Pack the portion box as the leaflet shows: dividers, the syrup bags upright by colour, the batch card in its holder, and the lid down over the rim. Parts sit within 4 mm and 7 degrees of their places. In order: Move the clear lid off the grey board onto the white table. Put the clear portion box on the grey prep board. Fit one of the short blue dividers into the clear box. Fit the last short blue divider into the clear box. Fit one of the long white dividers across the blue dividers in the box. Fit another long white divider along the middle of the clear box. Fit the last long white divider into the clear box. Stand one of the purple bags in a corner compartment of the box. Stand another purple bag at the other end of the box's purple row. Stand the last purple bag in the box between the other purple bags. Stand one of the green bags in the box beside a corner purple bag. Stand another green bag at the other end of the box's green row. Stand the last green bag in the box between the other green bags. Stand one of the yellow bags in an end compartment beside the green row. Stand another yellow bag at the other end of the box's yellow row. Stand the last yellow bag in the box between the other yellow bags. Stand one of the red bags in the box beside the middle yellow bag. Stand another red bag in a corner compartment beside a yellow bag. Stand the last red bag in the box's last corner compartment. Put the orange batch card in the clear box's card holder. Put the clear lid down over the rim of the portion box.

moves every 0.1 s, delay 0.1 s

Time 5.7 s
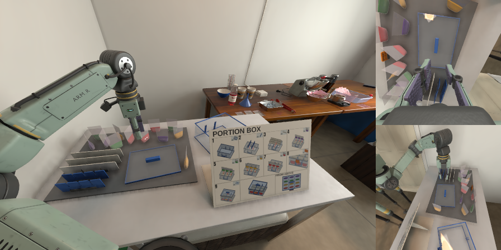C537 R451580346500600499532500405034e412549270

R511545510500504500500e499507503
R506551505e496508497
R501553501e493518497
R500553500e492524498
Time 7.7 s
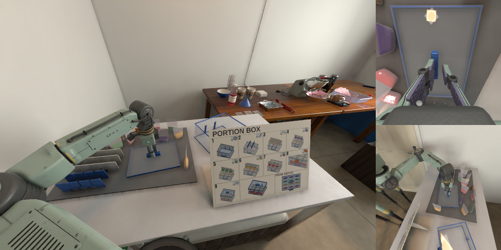C537 R455621355499600505525505403014e409566275

hold
R501516495
hold
hold
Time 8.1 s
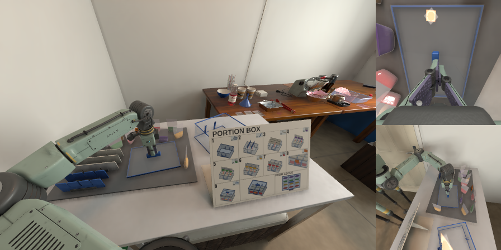C537 R455621355499600504525504403000e409566276

R501505495e501498501
R501495496496500499528e502494502
R500489503e503493505
R499485510
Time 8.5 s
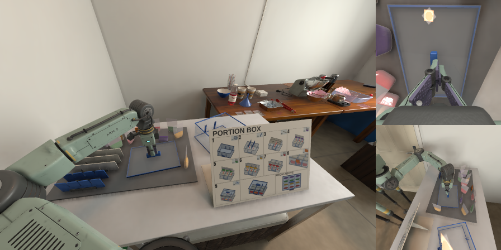C537 R455620354500600501524501403000e410564275

R499491508
hold
hold
hold
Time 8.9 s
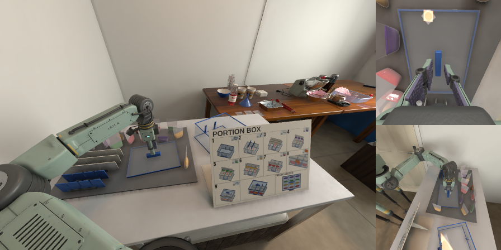C537 R455617357500600500525500403031e411563278

hold
R500508500
R500516500500501500500
R500521500
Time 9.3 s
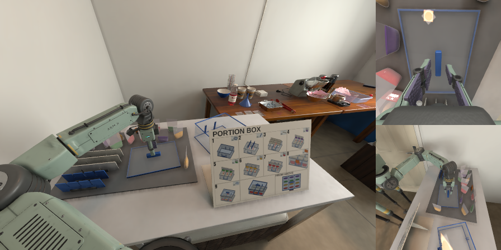C537 R455618357500600500525500403034e411564278

R500519501
R501511501
R501504500
hold
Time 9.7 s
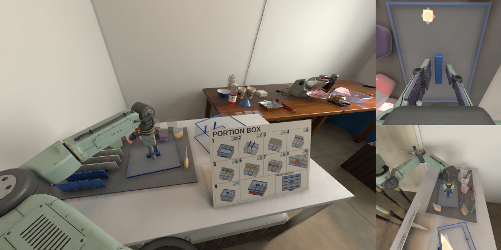C537 R455625357500600500524500403034e410568278

R500500500500500500466
hold
hold
hold
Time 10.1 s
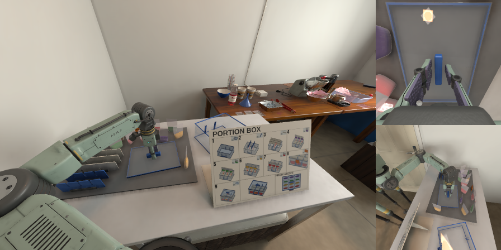C537 R455625357500600500524500403028e410568278

hold
hold
hold
hold
